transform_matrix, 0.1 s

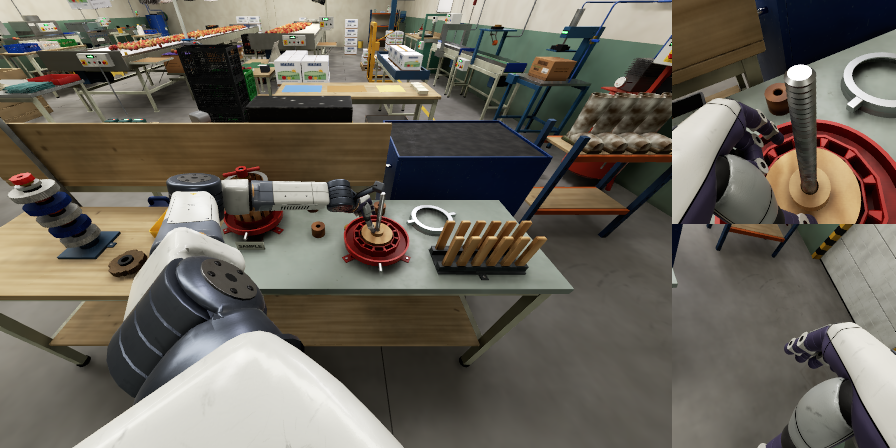R 491 -426 548, 0 0 -100, 100 0 0, 96, tips 15 -12 123, 21 106 124, 4 106 125, -13 107 122, -28 104 102. L 583 433 123, 32 -35 -88, -74 -67 0, 50, tips 15 -3 124, 15 -91 126, 6 -44 69, -10 -41 61, -21 -39 55. Head 50 43. Camera 104 63 649, 48 56 -68, 76 -65 0
right matrix: 0.000 1.000 0.000 0.491 1.000 0.000 0.000 -0.426 0.000 0.000 -1.000 0.548; gripper: 0.096; thumb: 0.015 -0.012 0.123; index: 0.021 0.106 0.124; middle: 0.004 0.106 0.125; ring: -0.013 0.107 0.122; little: -0.028 0.104 0.102
left matrix: 0.589 -0.743 0.317 0.583 -0.657 -0.669 -0.347 0.433 0.470 -0.003 -0.882 0.123; gripper: 0.050; thumb: 0.015 -0.003 0.124; index: 0.015 -0.091 0.126; middle: 0.006 -0.044 0.069; ring: -0.010 -0.041 0.061; little: -0.021 -0.039 0.055
head: 0.865 0.742

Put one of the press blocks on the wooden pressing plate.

right matrix: 0.002 1.000 0.000 0.491 1.000 -0.002 0.000 -0.426 0.000 0.000 -1.000 0.548
left matrix: 0.690 -0.622 0.370 0.571 -0.550 -0.783 -0.290 0.453 0.470 -0.003 -0.882 0.130; gripper: 0.049; thumb: 0.015 -0.003 0.125; middle: 0.006 -0.043 0.073; ring: -0.010 -0.041 0.062; little: -0.021 -0.039 0.057
head: 0.863 0.742
